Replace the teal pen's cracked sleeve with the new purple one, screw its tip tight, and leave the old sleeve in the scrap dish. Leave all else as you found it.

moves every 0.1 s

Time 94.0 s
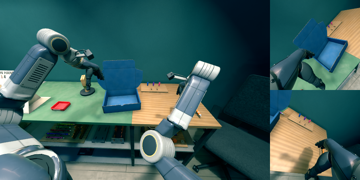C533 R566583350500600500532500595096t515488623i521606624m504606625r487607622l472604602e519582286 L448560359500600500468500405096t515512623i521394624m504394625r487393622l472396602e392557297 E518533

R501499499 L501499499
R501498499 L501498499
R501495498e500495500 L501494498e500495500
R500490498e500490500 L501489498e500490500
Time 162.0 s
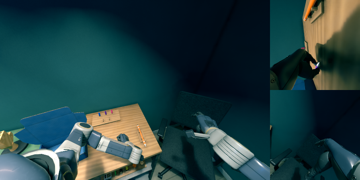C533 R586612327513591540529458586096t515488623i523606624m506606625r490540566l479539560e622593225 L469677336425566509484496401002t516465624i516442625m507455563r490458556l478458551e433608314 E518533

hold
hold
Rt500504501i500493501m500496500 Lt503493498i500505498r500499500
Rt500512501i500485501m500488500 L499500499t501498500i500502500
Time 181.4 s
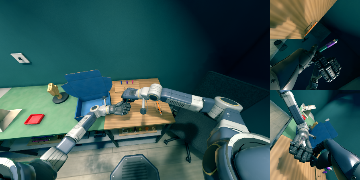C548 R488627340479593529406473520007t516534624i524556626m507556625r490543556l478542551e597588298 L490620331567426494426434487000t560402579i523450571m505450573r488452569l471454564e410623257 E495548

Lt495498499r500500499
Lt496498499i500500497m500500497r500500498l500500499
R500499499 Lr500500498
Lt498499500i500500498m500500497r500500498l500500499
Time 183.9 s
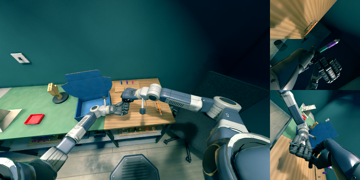C548 R487627340479593529406473520007t516535624i524557627m507557626r490543556l478542551e596588298 L490620331567426494426434487000t554400578i523449564m505453559r488456559l471455560e410623257 E495548

Lm500499498l500500499
R499500499 Li500500498m500499498r499500498
Lm500499498
Lm500499498
hold
Li500500499m500499500r500499500
hold
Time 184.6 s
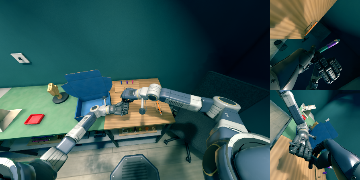C548 R486627340479593529406473520007t516535624i524557626m507557626r490543556l478542551e596588298 L490620331567426494426434487000t554400578i523450563m505454559r487456558l471455559e410623257 E495548

hold
Rt500505499i499496499m499497499 Li500500498m500499497r500499498l500500499
Rt501500500i500499500m500499500
Rt500498500i500501500m500501500
R501499499t500497500i500502500m500502500 Lr500499498
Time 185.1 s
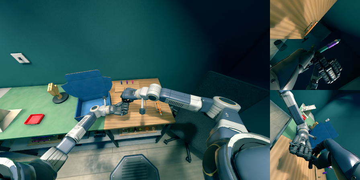C548 R486627340479593529406473520009t516534624i524558627m506558627r490543556l478542551e596588298 L490620331567426494426434487000t554400578i522450563m505454557r488456557l471456559e410623257 E495548

R502495498t500496499i500504499m500504499 Li501500498m500499498l500500499
R503489496t500494500i501512500m500507499r500499502l500500501
R504480493t499497500i500510499r501497503l500500503 Lm500499498r500499498
R505473490i499503499m500503499r500498506l500499504 Lt499500500
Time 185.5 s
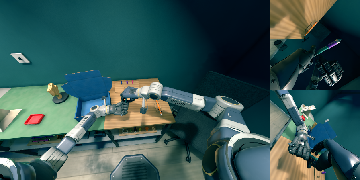C548 R488623338479593529406473520023t516529624i525568627m507565626r490542558l478542553e598586298 L490620331567426494426434487000t554400578i523451562m505454556r488457556l471456558e410623256 E495548

R506469490497502502500i499497499r500499504l501497504 Li500500498m500499498r500500499
R506468493494506504500m500499500l501498504e508489499 L500500499r500499499
R504476499490511507500r500500502e505496498 L499501500502500501500
R502485504486515510500r500500502 L497501500504499503500m500499498r500499499
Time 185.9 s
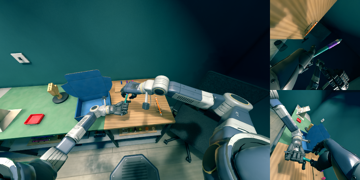C548 R490610336475594523410469532022t515529624i524565626m507565625r490540562l478539557e600582297 L490620331567426494426434487000t553400578i523452560m505455555r488457555l471456558e410623257 E495548

R500490508484517512500r500500502l500500502 L494503501508499506500i500500498e493494505
R500491508483518512500r500500502 L491505503512499508500r500499499e491492508
R500492507484518511500r500500502 L488507504516498510500t501500500m500499498e491492507
R500492507484517511500r500500502 L486508504518498512500r500499499
